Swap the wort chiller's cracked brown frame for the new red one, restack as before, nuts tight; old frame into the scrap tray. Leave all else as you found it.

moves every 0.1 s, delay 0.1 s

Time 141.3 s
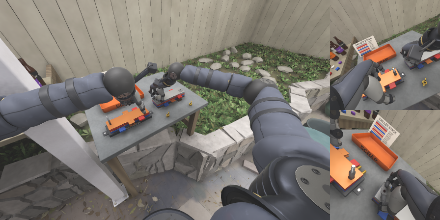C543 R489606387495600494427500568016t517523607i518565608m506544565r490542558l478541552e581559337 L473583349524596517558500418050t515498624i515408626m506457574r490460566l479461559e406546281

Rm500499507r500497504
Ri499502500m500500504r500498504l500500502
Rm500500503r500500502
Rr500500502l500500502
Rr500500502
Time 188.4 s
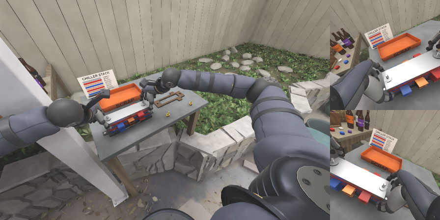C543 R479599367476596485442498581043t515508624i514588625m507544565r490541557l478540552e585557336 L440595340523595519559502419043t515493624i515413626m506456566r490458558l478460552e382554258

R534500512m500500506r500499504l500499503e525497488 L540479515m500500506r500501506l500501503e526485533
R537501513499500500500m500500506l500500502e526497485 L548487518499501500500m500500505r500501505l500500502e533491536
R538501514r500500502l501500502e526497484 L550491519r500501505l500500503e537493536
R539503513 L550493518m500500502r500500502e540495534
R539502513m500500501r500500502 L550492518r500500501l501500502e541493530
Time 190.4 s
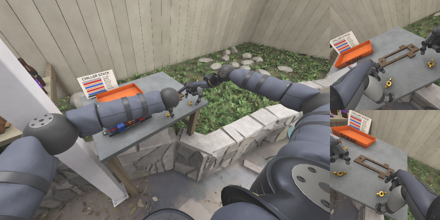C543 R539606388476596483442500582043t515507624i515587625m507544574r490540566l479539560e614556314 L504607364524595517558500418043t515493624i515414626m506456574r490460566l479460559e438557293

hold
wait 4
R499500501 L499501501
hold
hold
hold
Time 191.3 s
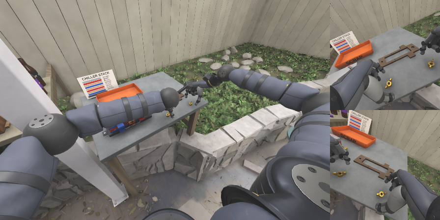C543 R538606388476596483442500582043t515507624i515587625m507544574r490540566l479539560e613556314 L504607364524595517558500418043t515493624i515414626m506456574r490460566l479460559e438557293

R500506500t500504500i499495500 L500506500t500496500i500503500
R500512501t500512500i499488500 L500511501t500488500i500511500e502511500
R500513501i500488500 L500512501499500500500e502517499
R500510500t500510500i500488500 L500509501t500490500i500511500e502514499
Rt500509500i500495500 L500504500t500491500i500508500
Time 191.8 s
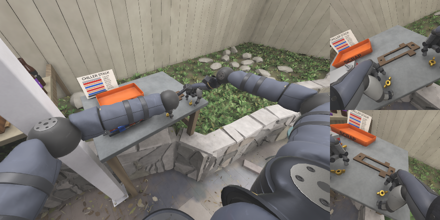C543 R538610389476596483442500582027t515517624i515575625m507544574r490540566l479539560e613557315 L504611365524596516558500418028t515483624i515424626m506456574r490460566l479460559e438562292

Rt500508500i500495500 Lt500492500i500507500
R500500500t501501499i501495499 Lt500500499i500505499
Rt501511497i502483496m500500498r500500498l500500498 Lt501489497i502516496m500500498r500500498l500500499
Rt500502500i500497500m499500500r499500500l501500500 Lt500498499i500504499m500500501r500500499l500501500
Rt501511498i501492498m500500499r500500499l500500499 Lt501490498i501509498m500500499r500500498l500500499
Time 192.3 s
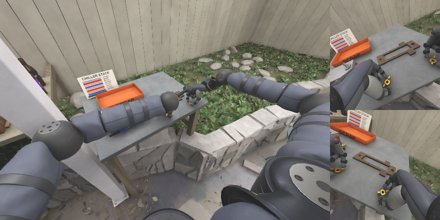C543 R538611389476596483442500582008t515529623i516560623m507544573r490540565l479539559e613557315 L504611365524596517558500418009t515472623i516439624m506456573r490460565l478460559e438563293

Rt499501501i499501502m500500502r500500501l500500501 Lt499499502i499499502m500500501r500500501l501500501
Rr500500501 Lt500495502
Rt500498501i500502501m500500501 Lt500503501i500497501r500500501
Rt501505499i501495498m500500497r500500498l501501498 Lt500496499i501506499m500500497r500500497l500500498
Rr500500497 Lt500495498i501508498
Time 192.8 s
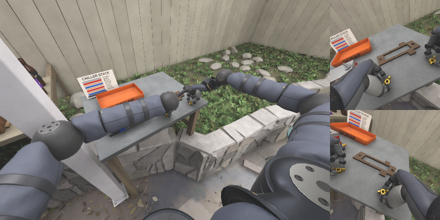C543 R538611389476596483442500582007t515530624i516561625m507544574r490540566l478539559e613557315 L504611365524596517558500418007t515469624i516438625m506456574r490460566l479461559e438563293

Rt500505499i500496499m500500497r500500497l501500497 Lm500500497r500500497l500500497
Rm500500497r500500497l500500498 Lm500500497r500500497l500500498
Rm500500497r500500497l500500498 L500500500t501495499m500500497l500500498
Rm500500497l500501498 Lm500500497r500499497l500499498
Rm500500497r500501498l500501498
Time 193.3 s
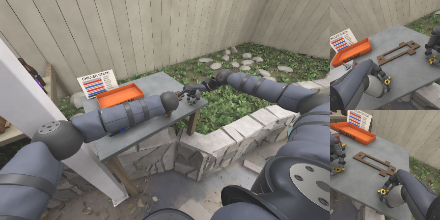C543 R538611389476596483442500582004t515532624i516560625m507544569r490540561l479540555e613557315 L504611365524596517558500418004t515468624i516441625m507456568r490460561l478460555e438563293

hold
hold
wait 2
R500491500 L500491500
R500482500 L500479500
R499471500 L499466499
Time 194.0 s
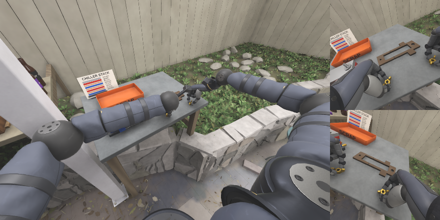C543 R538609389476596483442500582004t515532624i516560625m507544567r490541559l478541554e613557314 L504609365524596517558500418004t515468624i516441625m507456567r490459560l478460554e438561293

R499463499 L498458498
R496458498e500496500 L493455497e493468500
R491459496e497493504 L485457493e485463497
R480465493499499500500e493492508 L472467488e471472493
R469473489 L461480483e460493490
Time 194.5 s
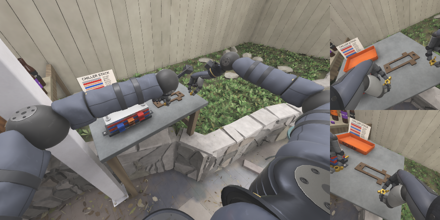C543 R535589388476596483442500582004t515532624i516560625m507544566r490541559l478541554e611553316 L499587363524596517558500418004t515468624i516441625m507456567r490459560l478460554e430546291

R461485485 L454491481
R457494484 L452498480
R457499483 L452501480
R457501483 L452502480
R456502483 L452502480e457501473
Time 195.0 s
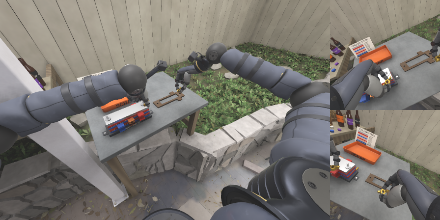C543 R514584379476596483442500581004t515532624i516560625m507544566r490541559l478541554e604552324 L475584352524596517558500418004t515468624i516441625m507456567r490459560l478460554e406549281

R456502483 L452502479
R456501484e477497517 L452501479
R457501484e475496517 L453501480
R459501484e474496516 L455501481
R464501486 L459501482
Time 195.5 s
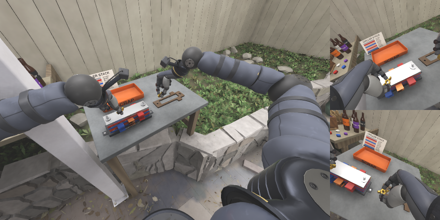C543 R491585370476596482442501581004t515532624i516560625m507544566r490541559l478541554e591551333 L449585341524596517558500418004t515468624i516441625m507456567r490459560l478460554e385551263

R473500489 L468500486
R482500493 L479501491
R491501497 L490500496
hold
R501500500
